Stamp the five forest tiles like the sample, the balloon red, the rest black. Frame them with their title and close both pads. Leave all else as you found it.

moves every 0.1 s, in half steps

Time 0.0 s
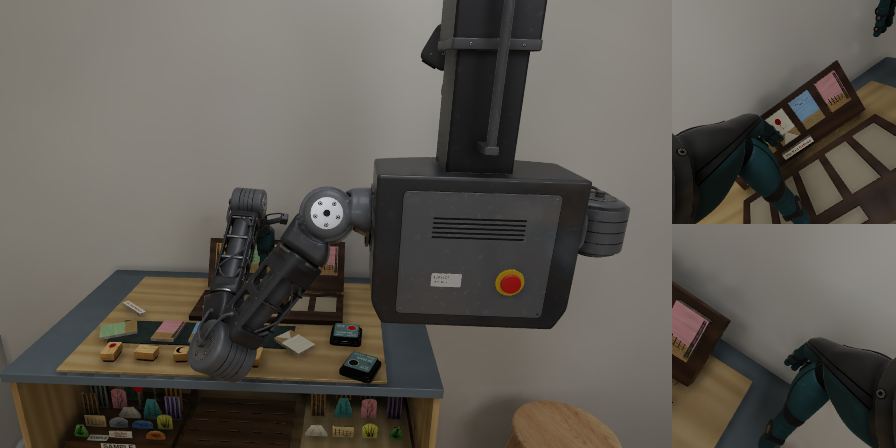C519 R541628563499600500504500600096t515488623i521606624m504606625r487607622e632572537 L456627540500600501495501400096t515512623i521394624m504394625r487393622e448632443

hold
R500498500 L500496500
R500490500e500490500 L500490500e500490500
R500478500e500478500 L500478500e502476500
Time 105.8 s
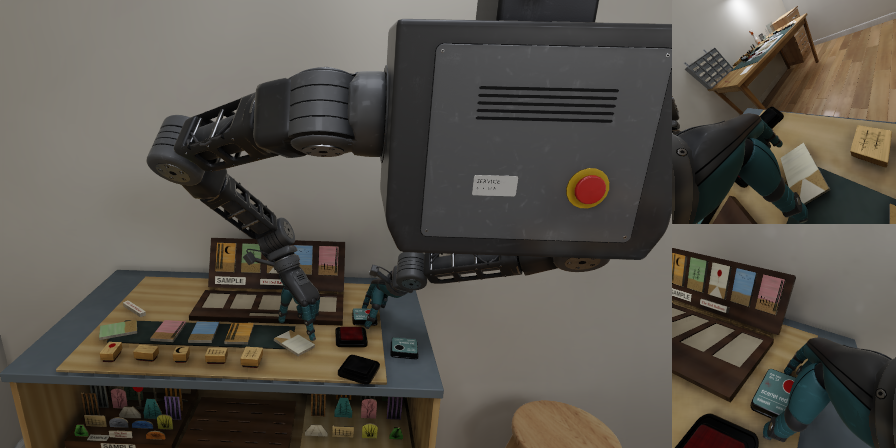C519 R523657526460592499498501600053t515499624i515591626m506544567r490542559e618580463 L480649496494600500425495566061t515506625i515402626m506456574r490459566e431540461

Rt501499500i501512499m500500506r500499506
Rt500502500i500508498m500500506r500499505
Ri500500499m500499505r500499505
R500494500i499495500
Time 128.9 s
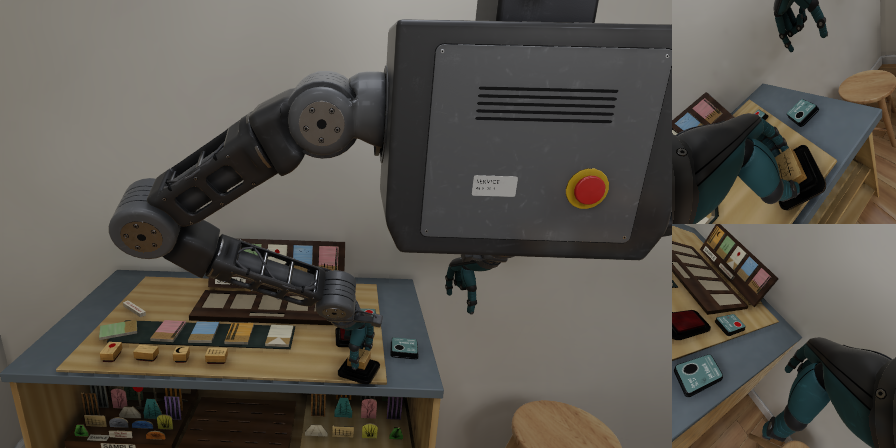C519 R576632502499600499471500596053t515500624i515593625m506544574r490540566e670560457 L516651470501600501462501407040t516481624i524426625m506426625r490456556e427560427

hold
L500494498
L496480499500498502500
L484466504500492500500t503464488i498519495
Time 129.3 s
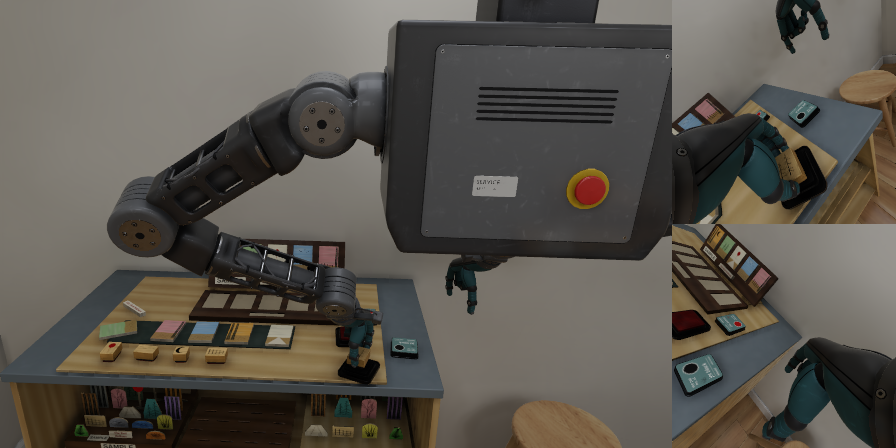C519 R576632502499600499471500596053t515500624i515593625m506544574r490540566e670560457 L515648469501600501463501407040t516481624i524426626m506426625r490456556e426559427

L465462509500484500500
L439472513500472500500
L423486515500464500500e479454495
L414496518500462502500
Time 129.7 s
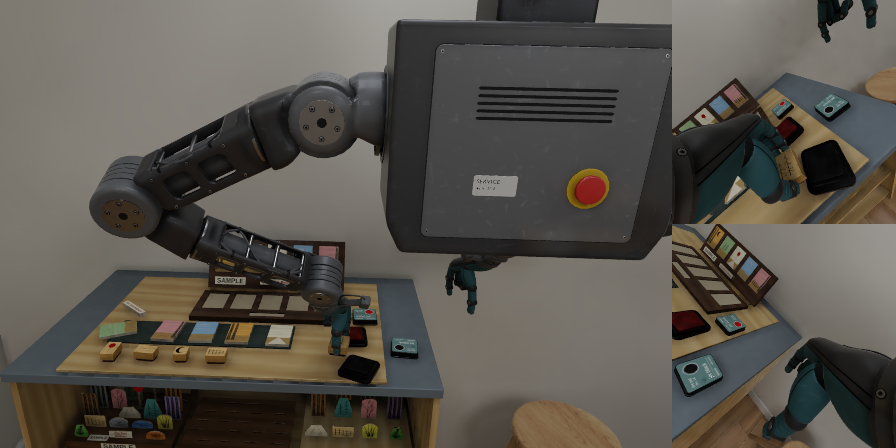C519 R576632502499600499471500596053t515500624i515593625m506544574r490540566e670560457 L502644472501600501483501401040t516481624i524426625m506426625r490456556e422551425

L412500521500460502500
L412502519500460500500
L414500518500460500500
L414500518500460502500
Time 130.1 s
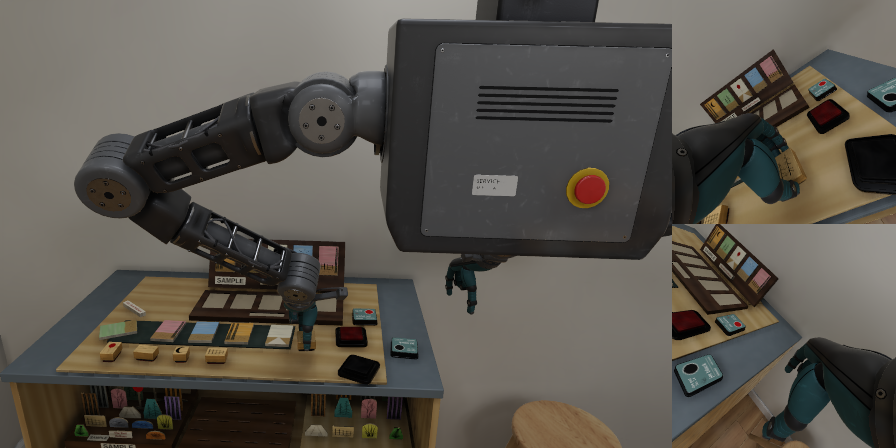C519 R576632502499600499471500596053t515500624i515593625m506544574r490540566e670560457 L484644477501600501512501401040t516481624i524426625m506426625r490456556e418543424

L414500518500460502500
L411502517500460500500t502464488
L412500519502460500500
L412500519500460502500
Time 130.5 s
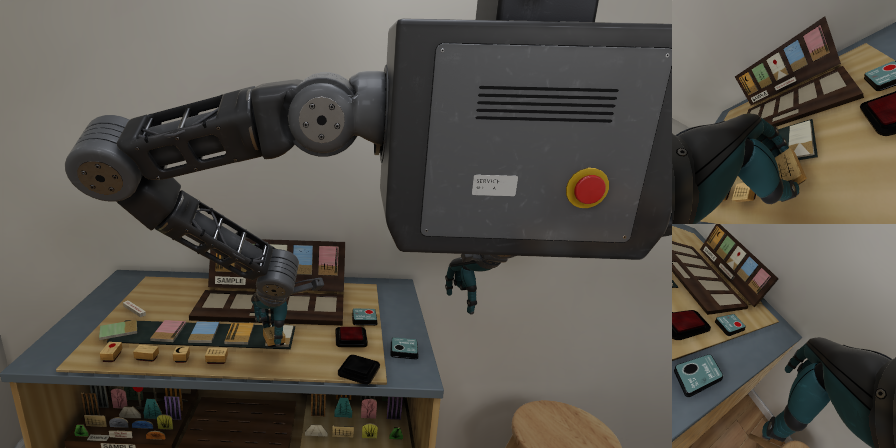C519 R576632502499600499471500596053t515500624i515593625m506544574r490540566e670560457 L466644481501600501540501408040t515481624i524426625m506426625r490456556e416536424

L414500520500460502500
L414500520500460502500
L414500518500460500500
L414500518500460500500
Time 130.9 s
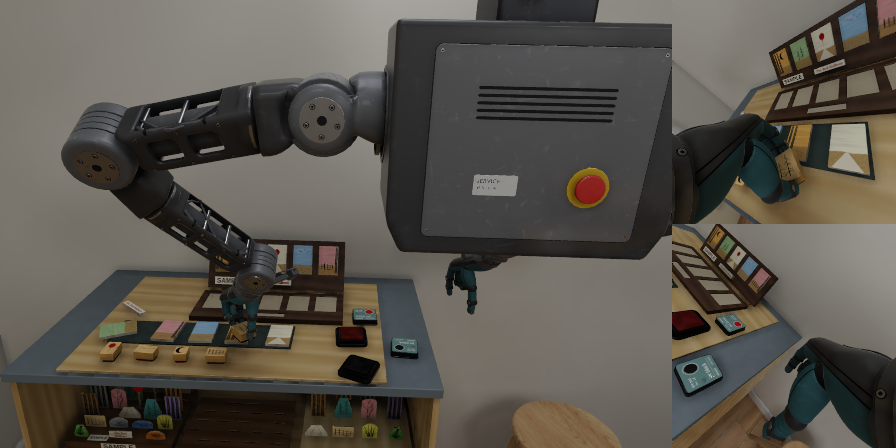C519 R576632502499600499471500596053t515500624i515593625m506544574r490540566e670560457 L448644485500600501564501423040t515481624i524426625m506426625r490456556e415532424

L412500519500460500500
L414500518500460502500
L412500519500460502500
L414500520500460502500
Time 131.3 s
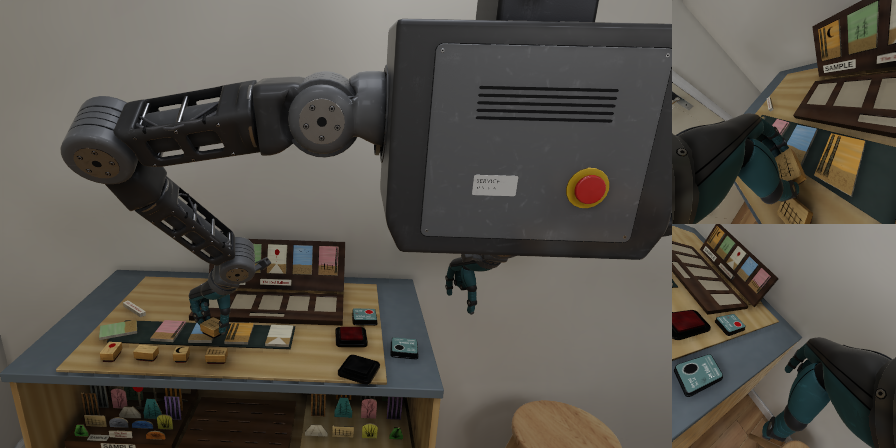C519 R576632502499600499471500596053t515500624i515593625m506544574r490540566e670560457 L430644489499600501583501445040t515481624i524426625m506426625r490456556e415530425

L412500519500460500500
L414502518500460500500
L412500519500460500500
L414500518500460502500
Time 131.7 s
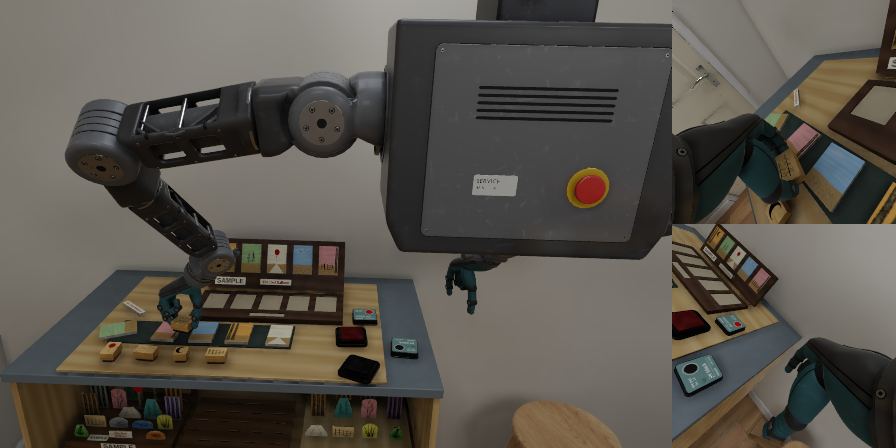C519 R576632502499600499471500596053t515500624i515593625m506544574r490540566e670560457 L414645493500600501595501468040t515481624i524426625m506426625r490456556e415531426

L414500518500460502500
L414500518500460500500
L414500518500460500500
L412500519500462502500e511532521
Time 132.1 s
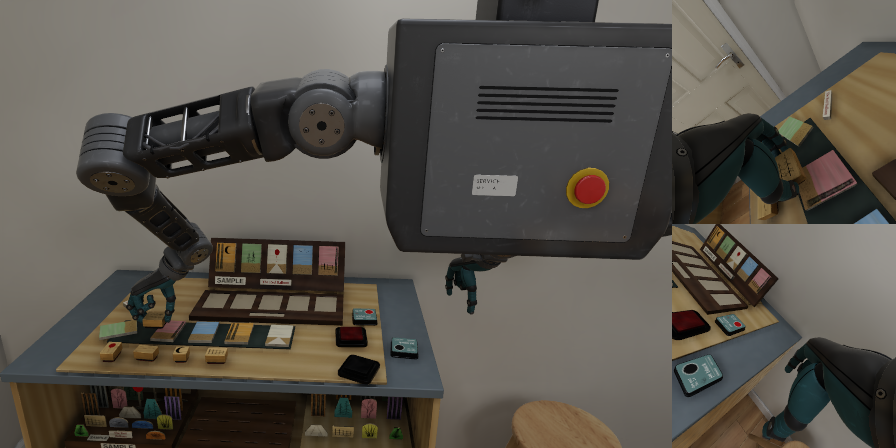C519 R576632502499600500471500596053t515500624i515593625m506544574r490540566e670560457 L394645497499600500600501500040t515481624i524426625m506426625r490456556e417536428

L414502518500462502500e514536528
L414500520500460502500
L420500518500462502500
L431500514500468500500
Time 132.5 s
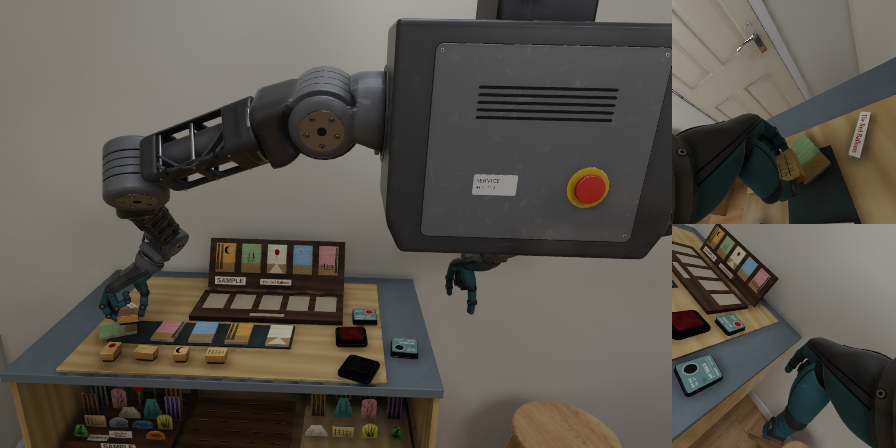C519 R576632502499600500471500596053t515500624i515593625m506544574r490540566e670560457 L377645502499600500596501527040t515481624i524426625m506426625r490456556e421544434

L445500510500476500500
L461500508500482502500
L475500506500488502500
L486500502500494502500
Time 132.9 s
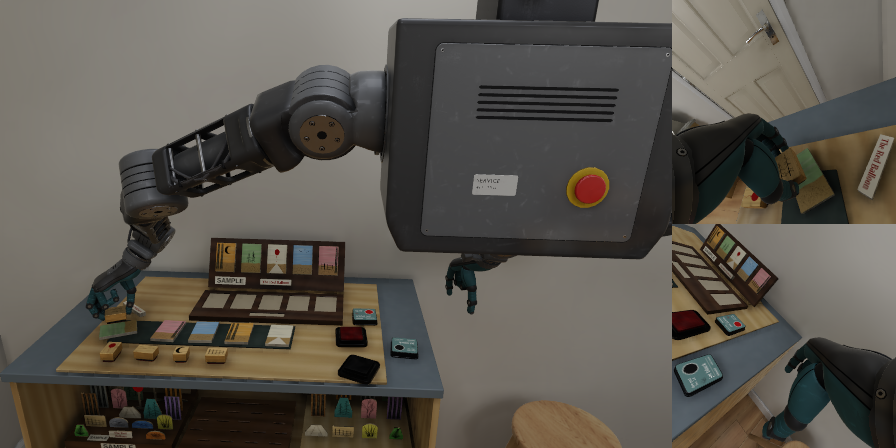C519 R576632502499600500471500596053t515500624i515593625m506544574r490540566e670560457 L369645503499600500592501538040t515481624i524426625m506426625r490456556e425550440

L492500501
hold
L500500500500498500500
hold
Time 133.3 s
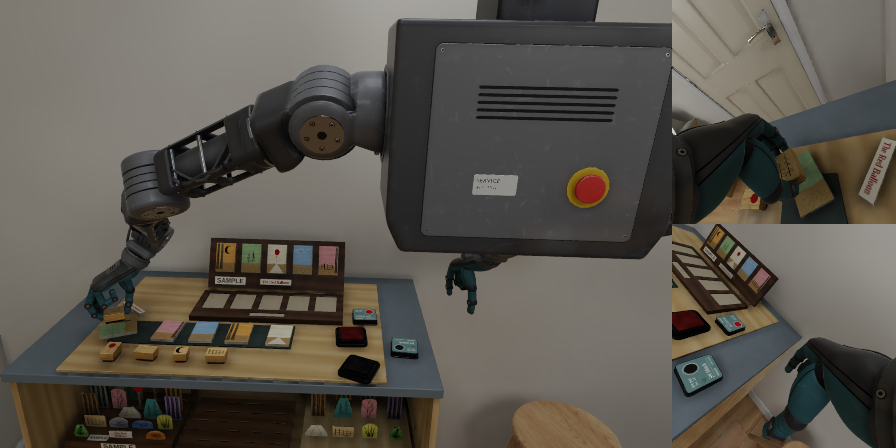C519 R576632502499600499471500596053t515500624i515593625m506544574r490540566e670560457 L369645503499600500592501539040t515481624i524426625m506426625r490456556e425551441

hold
L506500499500506500500
L516500496500512500500
L529498490500520500500
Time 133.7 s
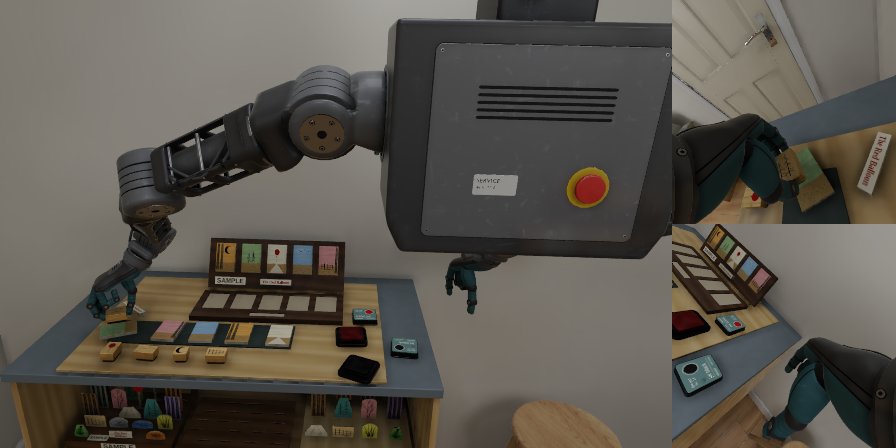C519 R576632502499600499471500596053t515500624i515593625m506544574r490540566e670560457 L371645503499600500594501534040t515481624i524426625m506426625r490456556e424549439

L541498488500528500500
L550500485500534500500
L556500484500536500500
L558498484500538500500
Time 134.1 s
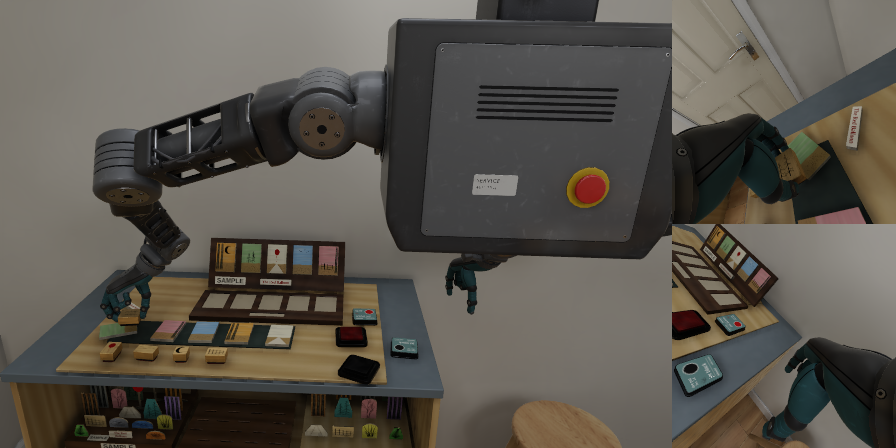C519 R576632502499600499471500596053t515500624i515593625m506544574r490540566e670560457 L381645499498600501599502510040t515481624i524426625m506426625r490456556e419541431

L558498484500540498500
L558500484500540498500
L556500484500538498500
L556500484500538498500
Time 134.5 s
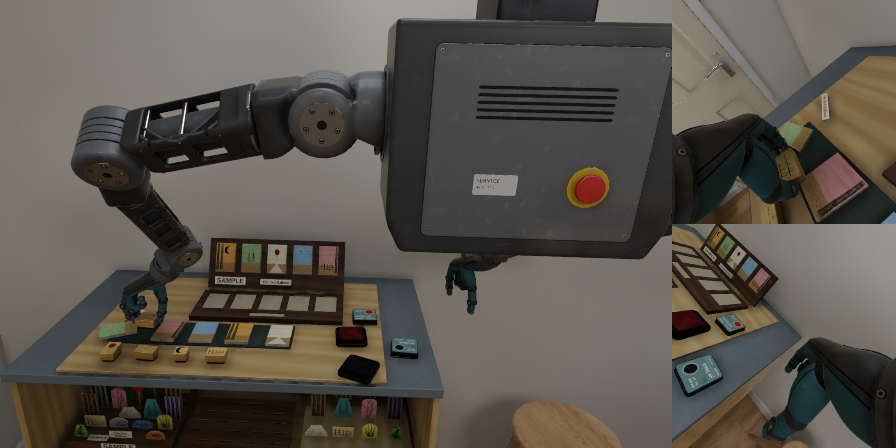C519 R576632502499600499471500596053t515500624i515593625m506544574r490540566e670560457 L393645496499600501598501482040t515481624i524426625m506426625r490456556e416533427

L556500484500538500500
L558500484500538500500
L558500484500538498500
L556498484500538498500
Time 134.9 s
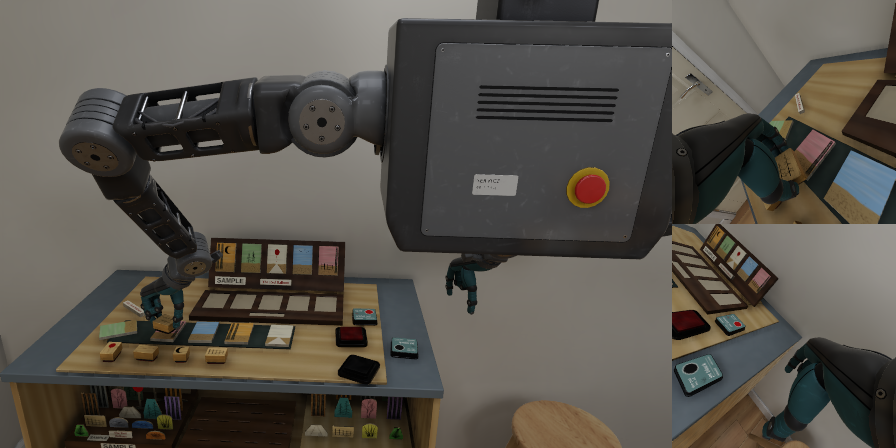C519 R576632502499600499471500596053t515500624i515593625m506544574r490540566e670560457 L405645492499600501590501456040t515481624i524426625m506426625r490456556e415527425

L556498484500538500500
L558500482500538500500
L558500482500540500500
L558500484498540498500
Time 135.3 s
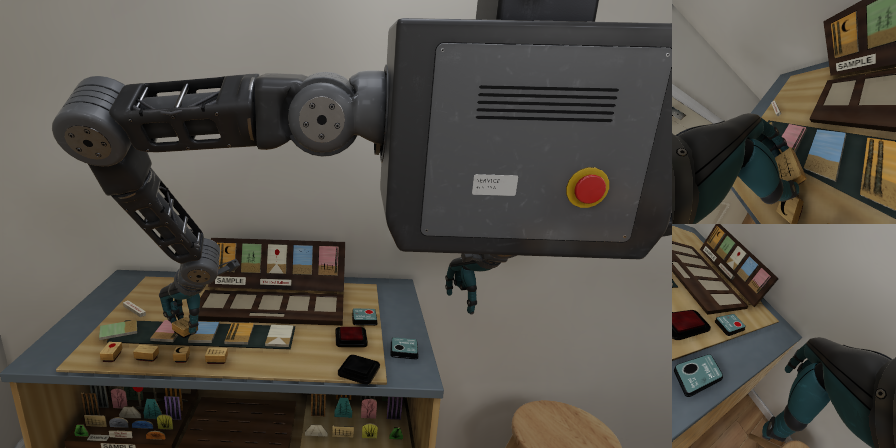C519 R576632502499600499471500596053t515500624i515593625m506544574r490540566e670560457 L417645488499600501574501433040t515481624i524426625m506426625r490456556e414523424

L556500484498538498500
L556498484500538500500
L556500482500538500500
L558500484500538498500
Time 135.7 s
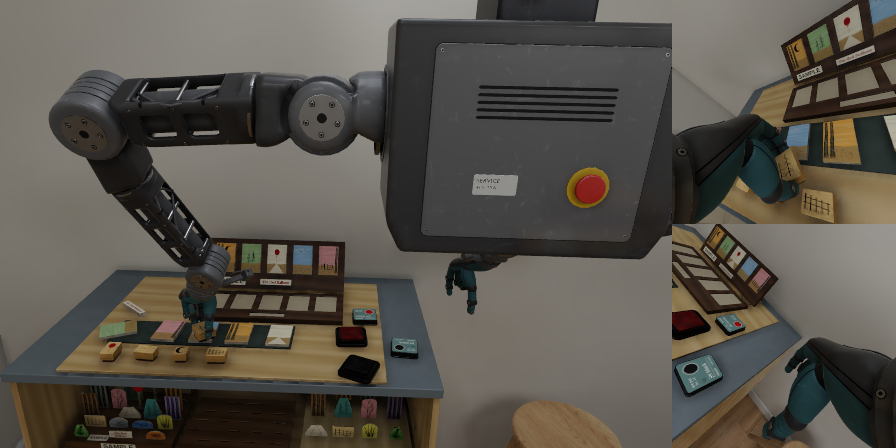C519 R576632502499600499471500596053t515500624i515593625m506544574r490540566e670560457 L428644485499600501556501417040t515481624i524426625m506426625r490456556e414520423

L559498486500538498500
L556498484500538500500
L556500482500538500500
L558500482500538498500
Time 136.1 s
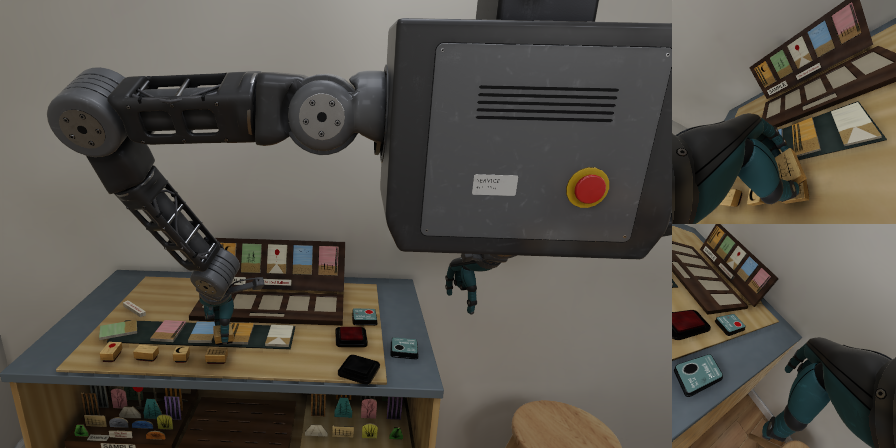C519 R576632502499600499471500596053t515500624i515593625m506544574r490540566e670560457 L441644481500600501528501404040t515481624i524426625m506426625r490456556e414519423

L558500484500538500500t502464488i499519495m499518494
L556502484500538500500
L552506484500536498500
L545514488500530498500
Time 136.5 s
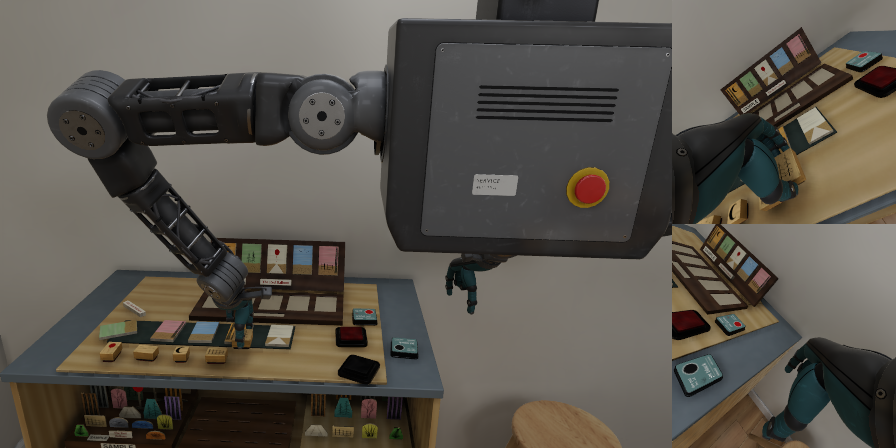C519 R576632502499600499471500596053t515500624i515593625m506544574r490540566e670560457 L452645477500600501501501400040t514481624i525426625m506426625r490456556e414520423

L535524491500524500500
L521540493500514500500
L508548497
L502542500
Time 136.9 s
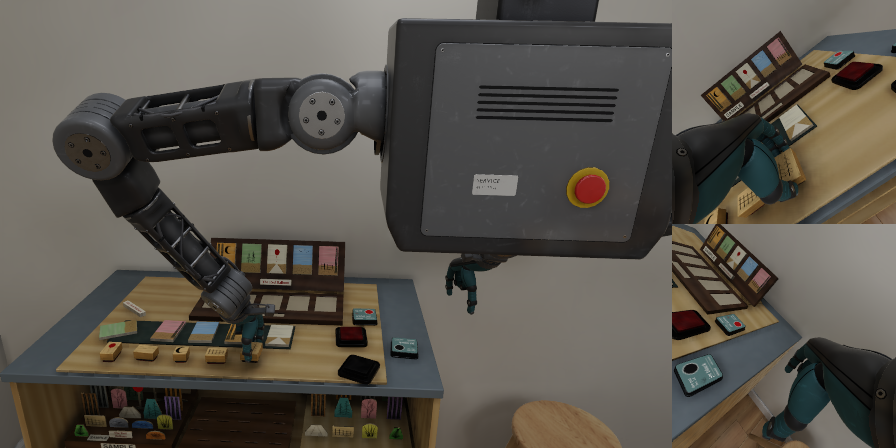C519 R576632502499600499471500596053t515500624i515593625m506544574r490540566e670560457 L456652476500600501493501400040t514481624i525426625m506426625r490456556e415528422

L500528500
L500514500
L498504500
hold
hold
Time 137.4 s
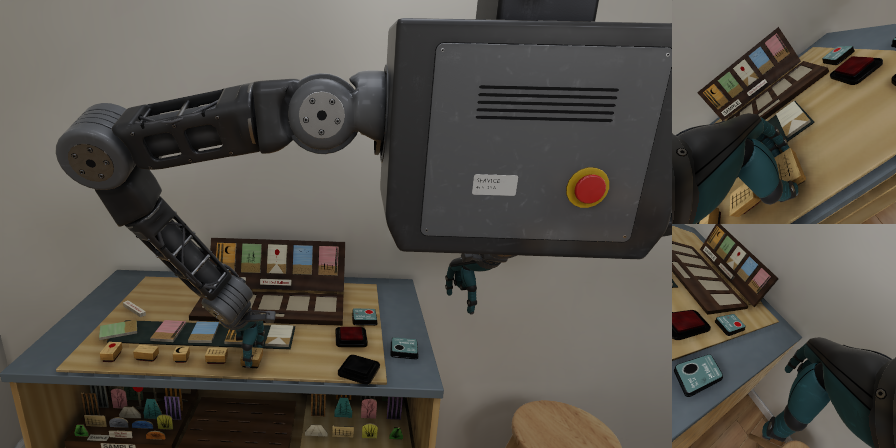C519 R576632502499600499471500596053t515500624i515593625m506544574r490540566e670560457 L456656476501600501493501400040t514481624i525427625m506426625r490456556e415531422

Lt502481496i499509498m500510497
Lt499500500i500501500m500501500
Lt500502500i500498500m500498500
Lt500503500i500496500m500496500
Lt500509500i500489500m500490500r500501502
Lt501509500i499490500m500490500r500501505
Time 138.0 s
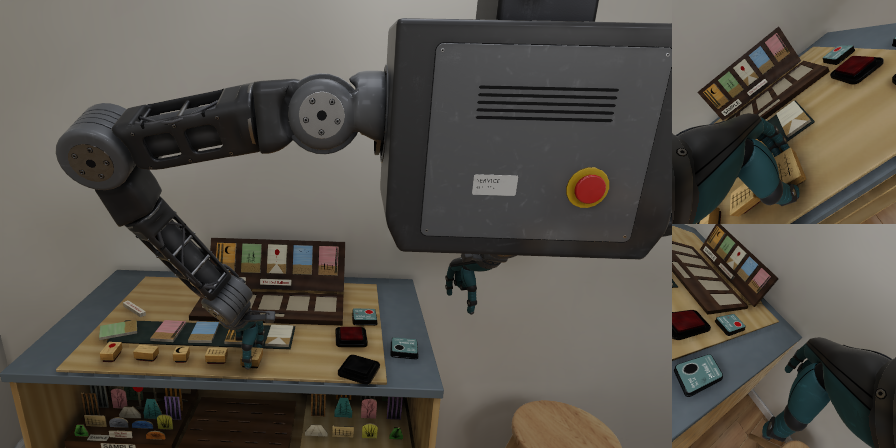C519 R576632502499600499471500596053t515500624i515593625m506544574r490540566e670560457 L456656476500600501493501400050t514486624i525421625m506421626r490457556e415531422

Lt501505500i499495500m500495500r500501505
Lt501500500r500501505
L500492500r500501505
L500478500i500501500m500501500r500501504
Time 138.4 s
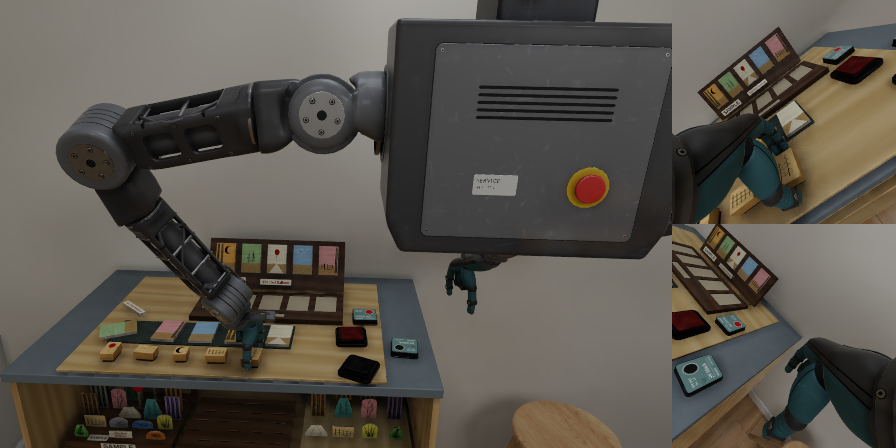C519 R576632502499600499471500596053t515500624i515593625m506544574r490540566e670560457 L456655476501600501493501400060t515491624i524416625m506416626r490458563e415531422

L496464503500498500500r500501503
L488456504500492500500
L475460508500484500500
L459476512500474500500
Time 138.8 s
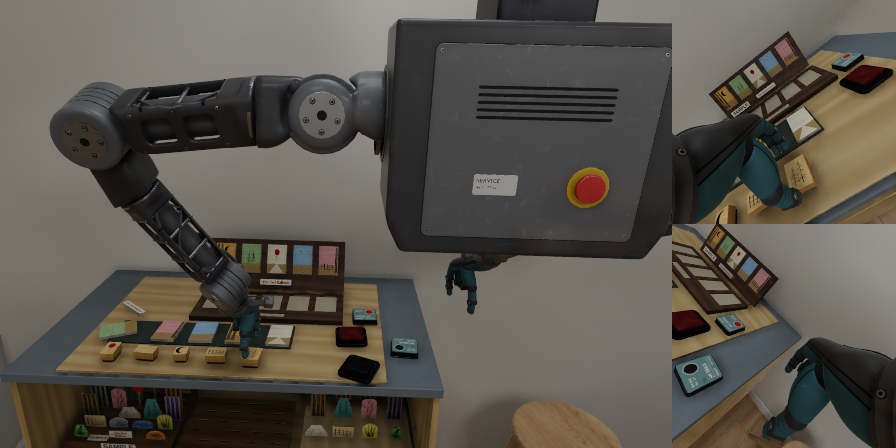C519 R576632502499600499471500596053t515500624i515593625m506544574r490540566e670560457 L454647477500600501499501400059t515490624i524417625m506416626r490459565e414523423

L448490516500466500500
L442498518500460500500
L442502518500460500500
L442502516500460500500
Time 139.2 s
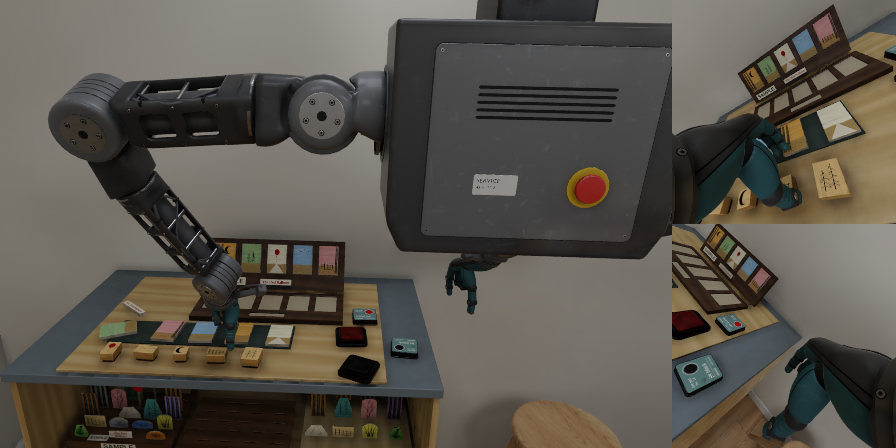C519 R576632502499600499471500596053t515500624i515593625m506544574r490540566e670560457 L442646481501600501525501403059t515490624i524417625m506416626r490459566e414521423

L442502516500460500500
L442502516500460500500
L442504516500460502500
L442502518500460502500
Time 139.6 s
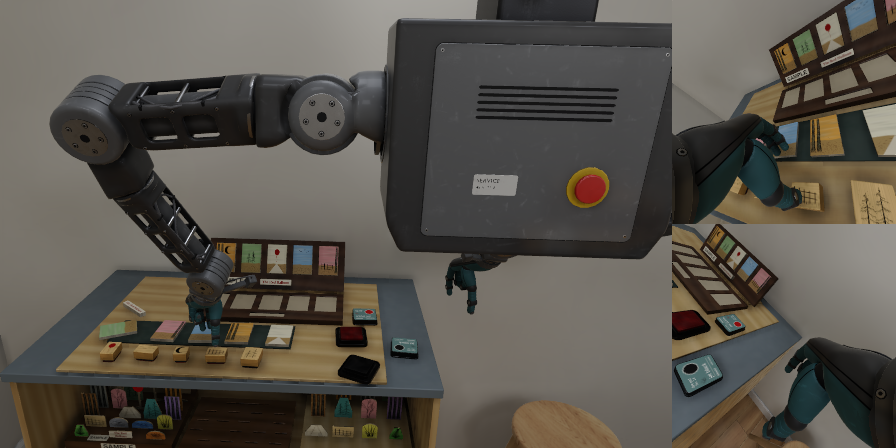C519 R576632502499600499471500596053t515500624i515593625m506544574r490540566e670560457 L430647484500600501552501414059t515490624i524417625m506416626r490459566e414522423

L440502519500460500500
L440502517500460500500
L442502516500460500500
L444502518500460500500
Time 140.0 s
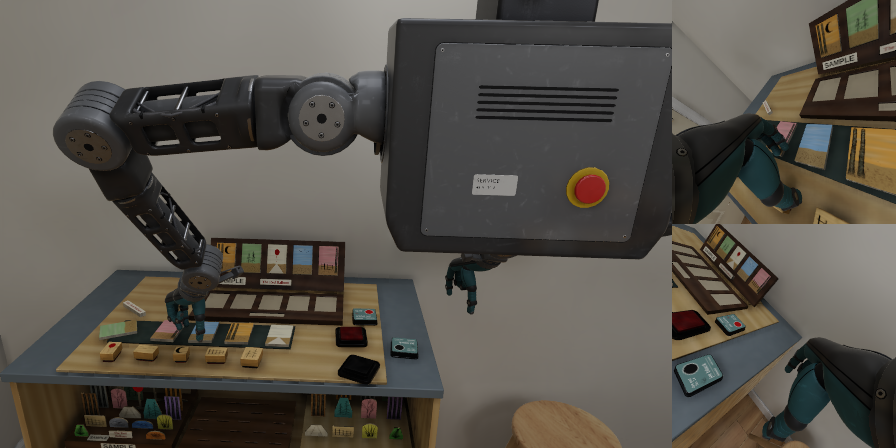C519 R576632502499600499471500596053t515500624i515593625m506544574r490540566e670560457 L418647488501600501574500433059t515490624i524417625m506416626r490459566e415525424

L440502517500460500500
L440502517500460500500
L442502518500460502500
L442502516500460502500
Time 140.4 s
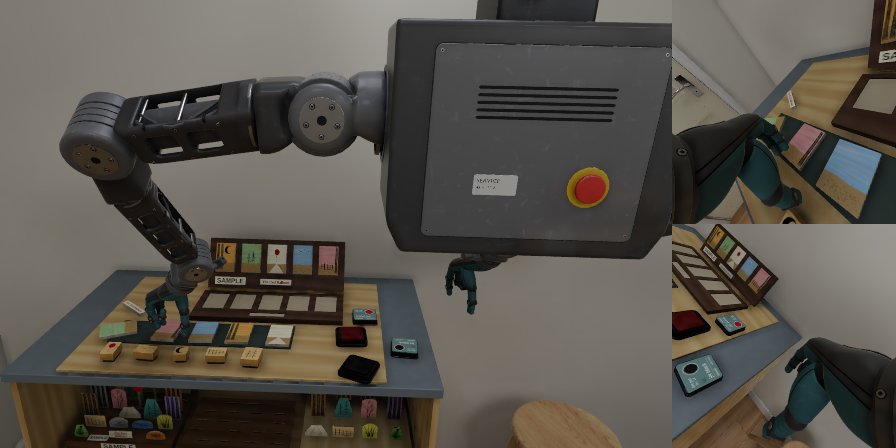C519 R576632502499600499471500596053t515500624i515593625m506544574r490540566e670560457 L406648492500600501590500457059t515490624i524417625m506416626r490459566e415529425

L442502516500460500500
L440502517500460500500
L442502516500460500500
L444502516500462500500e509532521
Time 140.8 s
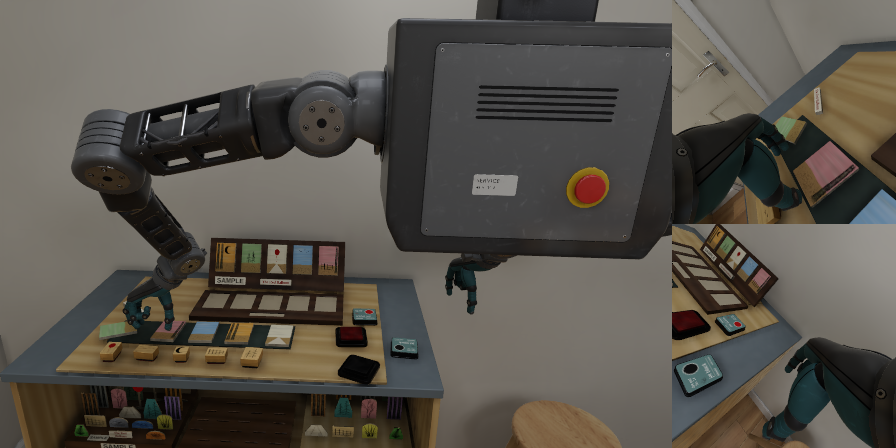C519 R576632502499600500471500596053t515500624i515593625m506544574r490540566e670560457 L394648495501600501599500484059t515490624i524417625m506416626r490459566e417535427

L442502518500462502500
L440502519500460502500
L442504516500460500500
L442502516500462500500
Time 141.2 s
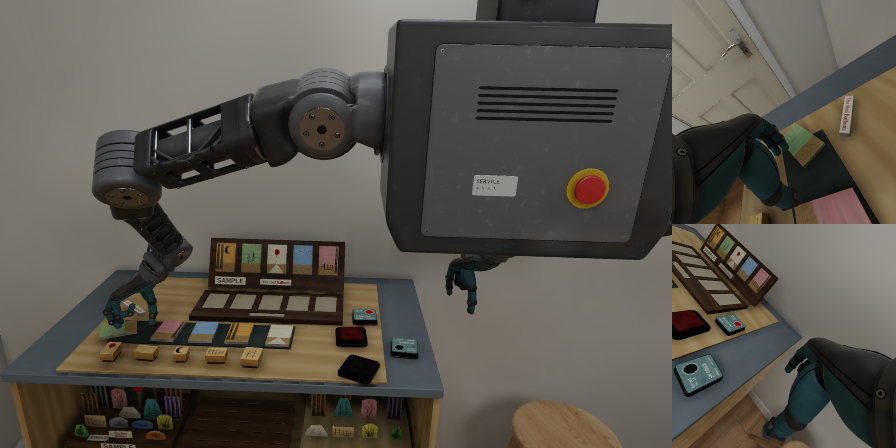C519 R576632502499600499471500596053t515500624i515593625m506544574r490540566e670560457 L381649499500600501599499513059t515490624i524417625m506416626r490459566e420543432

L448500516500466502500
L457500512500470502500
L471502508500478500500
L480502505500486500500
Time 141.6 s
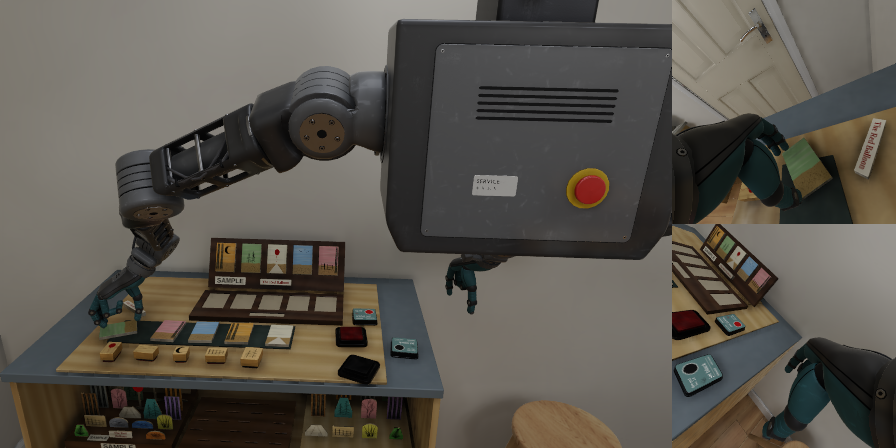C519 R576632502499600500471500596053t515500624i515593625m506544574r490540566e670560457 L372649502500600501594499534059t515490624i524417625m506416626r490459566e424551439

L488502504500492502500
L492500501
L496500501500498500500
hold
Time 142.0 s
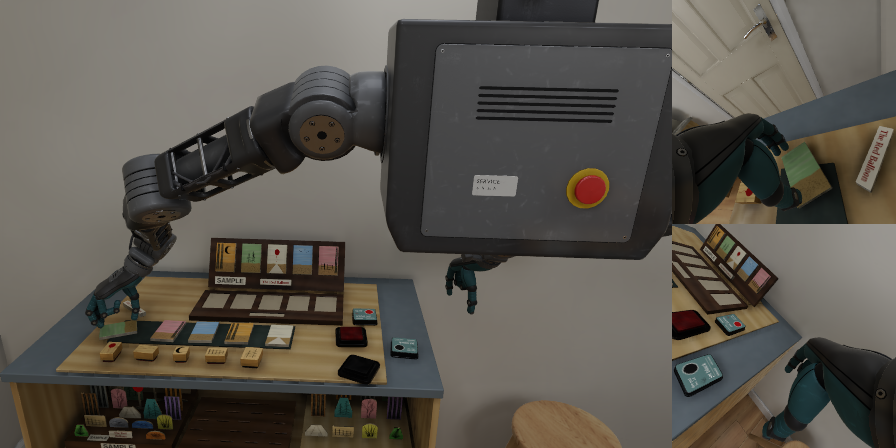C519 R576632502499600499471500596053t515500624i515593625m506544574r490540566e670560457 L371649503500600501593500537059t515490624i524417625m506416626r490459566e426552441

hold
hold
L495506509t500512500i500488500m500488500
L492514513t500515500i500484500m500484500
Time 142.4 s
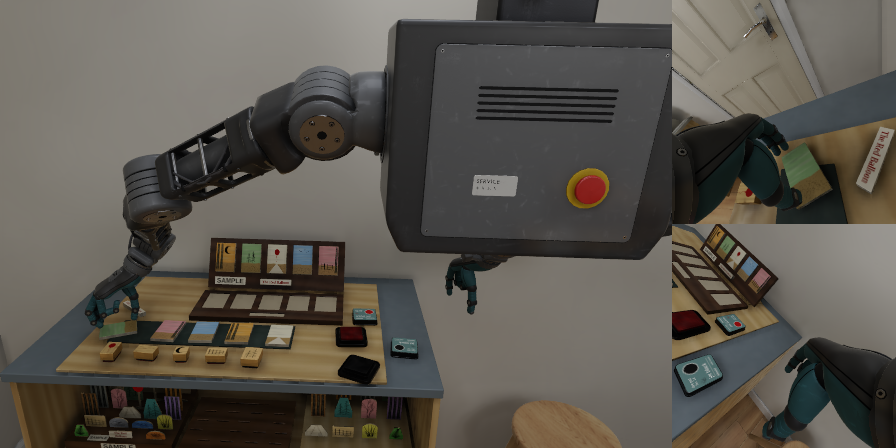C519 R576632502499600499471500596053t515500624i515593625m506544574r490540566e670560457 L370649503500600501593499538059t515491624i524416626m506416626r490459566e426553441

L494526515t500513500
L494534511
L497532505
L500522502500500500500
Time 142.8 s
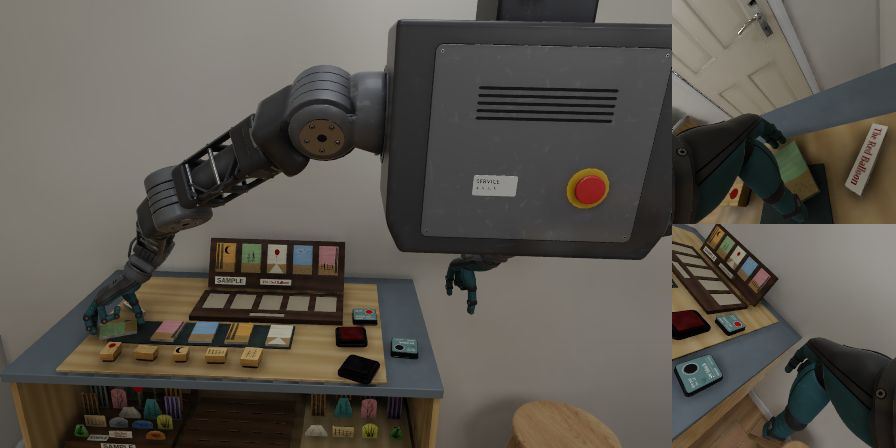C519 R576632502499600500471500596053t515500624i515593625m506544574r490540566e670560457 L369656506500600501593499538090t515505625i524401626m507401626r490459566e433558448

L500510498
L500504500
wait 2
Lt500495500i500504500m500504500
hold
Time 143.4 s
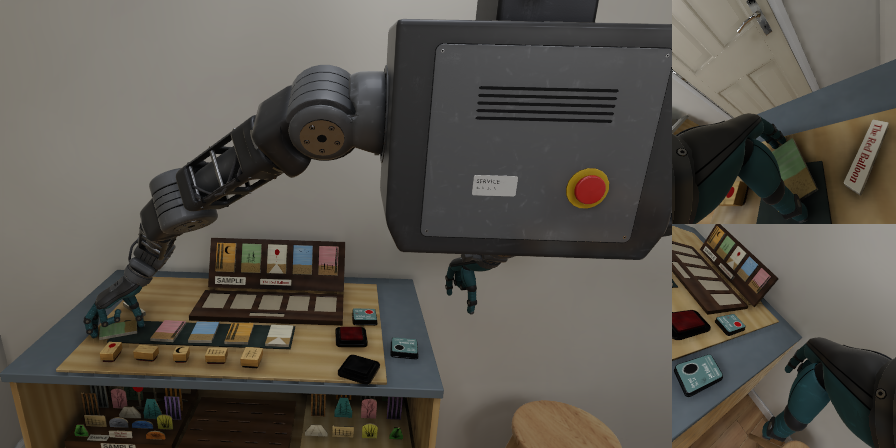C519 R576632502499600499471500596053t515500624i515593625m506544574r490540566e670560457 L369657505500600501593499538089t515505625i524402626m507401626r490459566e434559449

Li500504500m500504500
Lt500495500i500504500m500504500
Lt500497500i500504500m500504500
Lt500499500i500499500m500504500
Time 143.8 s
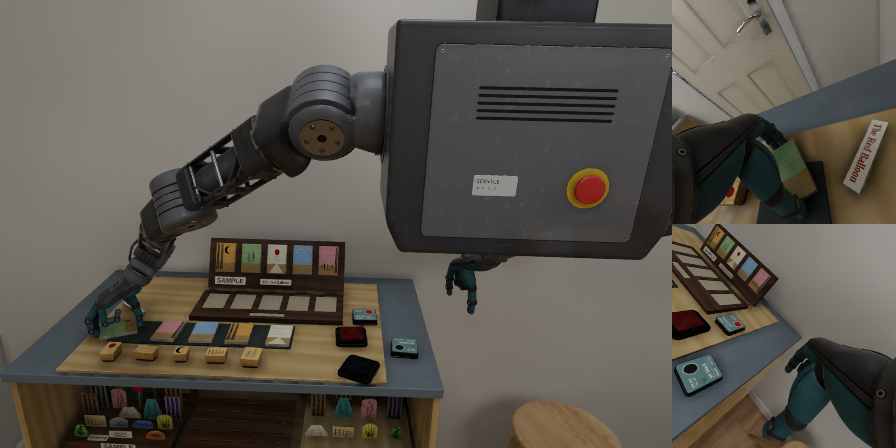C519 R576632502499600499471500596053t515500624i515593625m506544574r490540566e670560457 L369657505500600501593499538081t515502624i524406625m506406626r490459566e434559449

Lt500495501i500501500m500501500
Lt500489502i500503501m500502500r500500498
Lt500488501i500505500r500500497
Lm500503500
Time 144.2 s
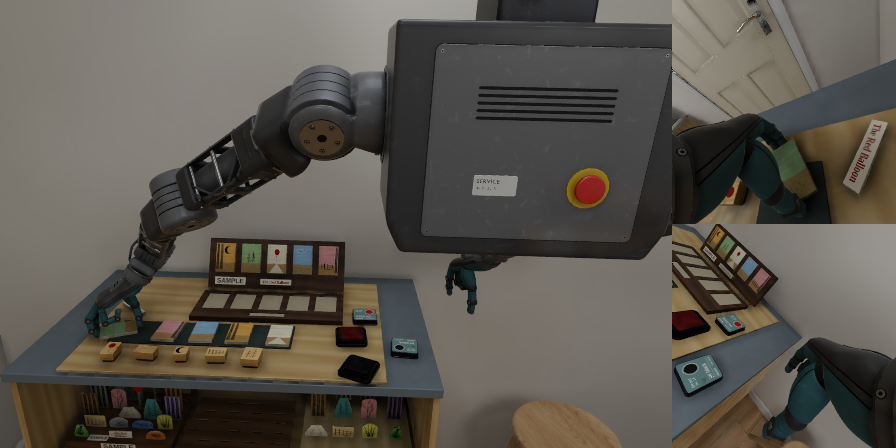C519 R576632502499600499471500596053t515500624i515593625m506544574r490540566e670560457 L369657505501600501593499538081t515501625i524406626m506406626r490459564e434559449

Lt501490501m500504500r500500497
Li499504501r500500497
hold
Lr500499497
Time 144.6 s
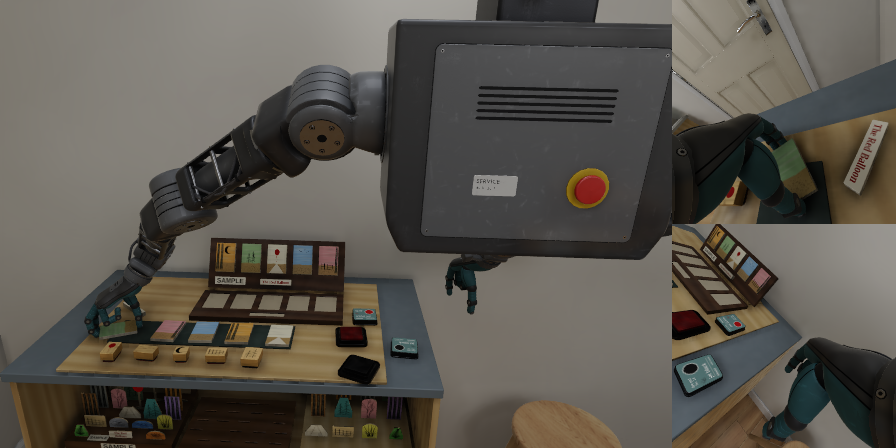C519 R576632502499600499471500596053t515500624i515593625m506544574r490540566e670560457 L369657505501600501593499538080t515501625i524406626m507406626r490459560e434559449

L500498500
L500486500
L498472500t500491501r500499498
L498458502500504500500
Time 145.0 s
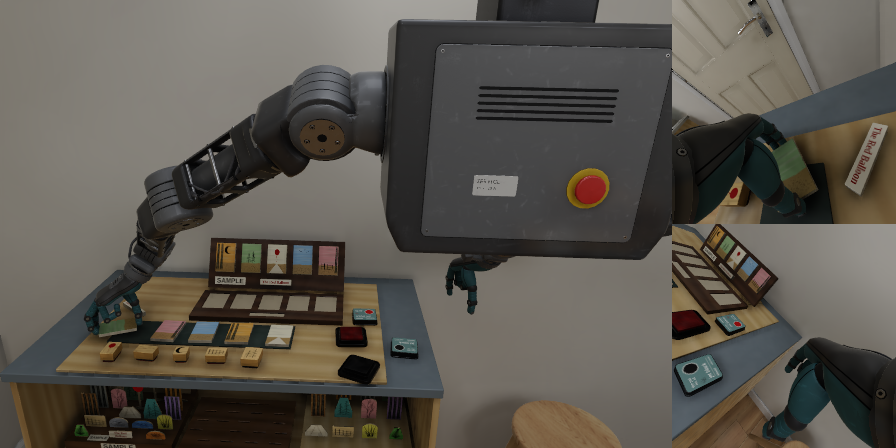C519 R576632502499600499471500596053t515500624i515593625m506544574r490540566e670560457 L369654505500600501593499538080t515501625i524406626m506406626r490458558e431558447

L500450502500512500500
L502460500500524500500
L504478499500532500500
L506492499500536498500
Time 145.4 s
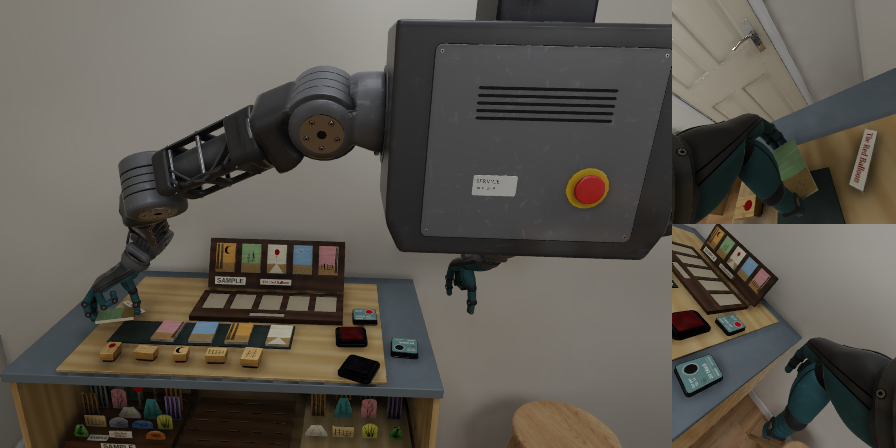C519 R576632502499600499471500596053t515500624i515593625m506544574r490540566e670560457 L369646505500600501597500523080t515501625i524406626m506406626r490458557e424550439

L506498501500538498500
L504498501500540500500
L504500501500540500500
L504500499500540500500
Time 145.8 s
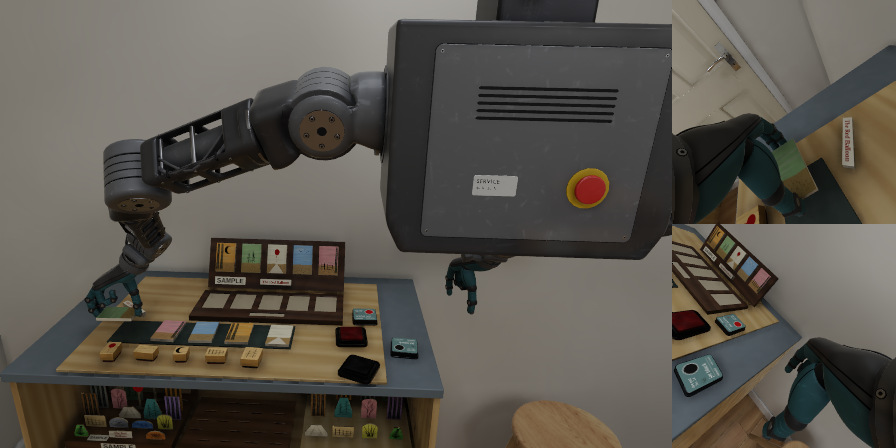C519 R576632502499600499471500596053t515500624i515593625m506544574r490540566e670560457 L370646506501600501600500496080t515501625i524406626m506406626r490458557e421545434

L504500499500540500500
L504500499500540500500
L504500501500540500500
L502498502500540500500
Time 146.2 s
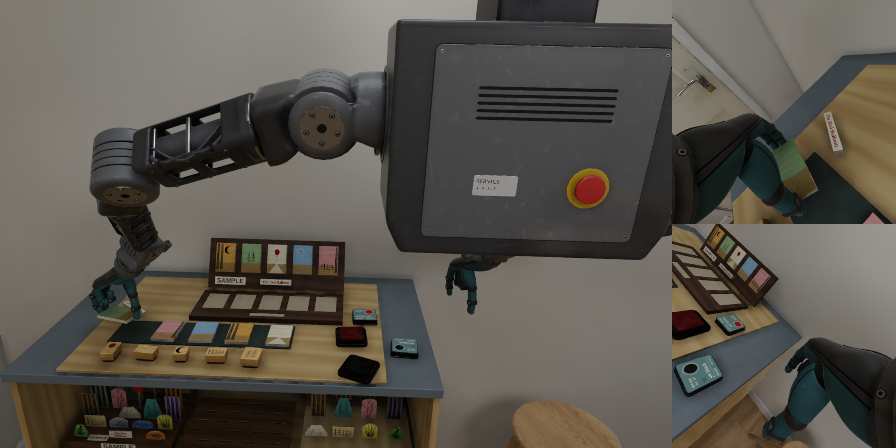C519 R576632502499600499471500596053t515500624i515593625m506544574r490540566e670560457 L371646506500600500594500467080t515501625i524406626m506406626r490458557e418541430

L504500499500540500500
L504500499500538500500
L504500499500540500500
L504498501500540500500
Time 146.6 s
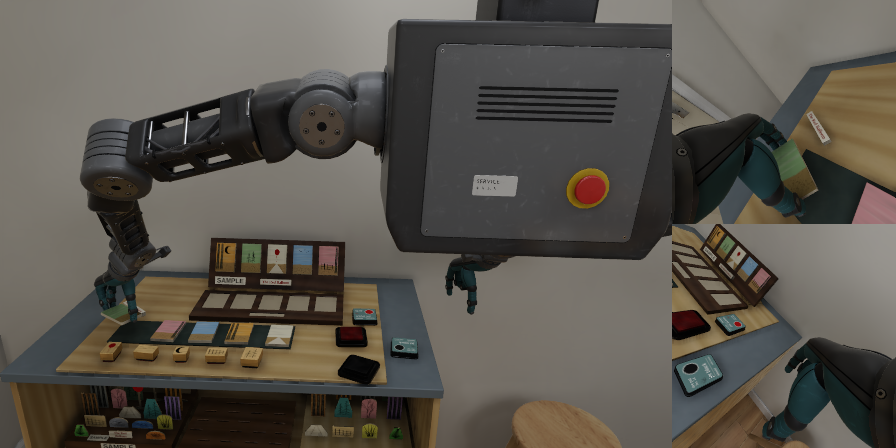C519 R576632502499600499471500596053t515500624i515593625m506544574r490540566e670560457 L372646506500600500581500442080t515501625i524406626m506406626r490458557e417537428

L502498500500540500500
L504500499500538498500
L504500501500538498500
L504500501500530500500
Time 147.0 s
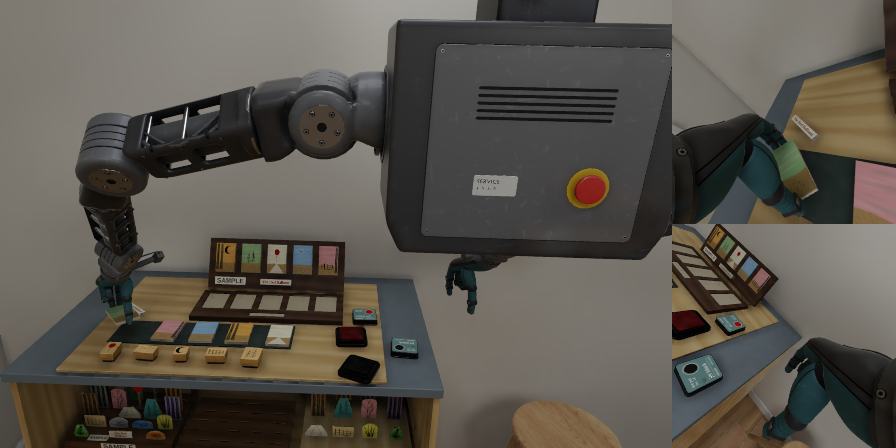C519 R576632502499600499471500596053t515500624i515593625m506544574r490540566e670560457 L373646506501600500562499422080t515501625i524406626m506406626r490458557e417535428

L502500500500522500500
L502500500500516500500
L502500502500516500500
L502500500500516500500
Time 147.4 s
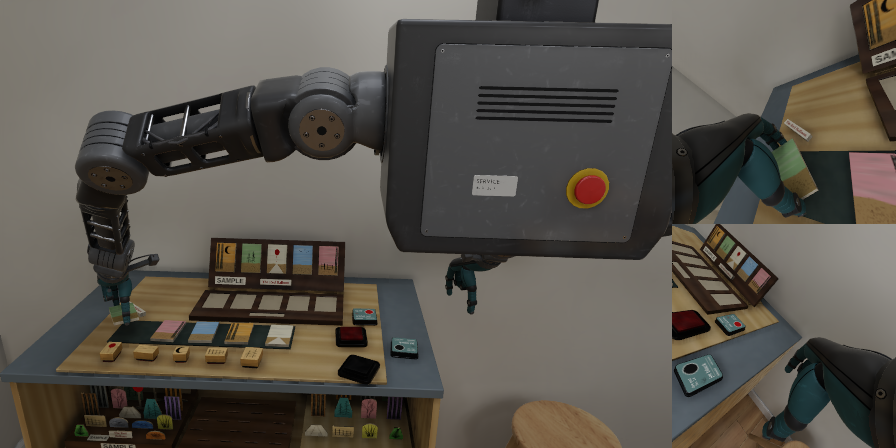C519 R576632502499600499471500596053t515500624i515593625m506544574r490540566e670560457 L373646506500600500551500414080t515501625i524406626m506406626r490458557e417535428

L502500500500518500500
L502500500500520500500
L504502499500522500500
L504500501500524500500
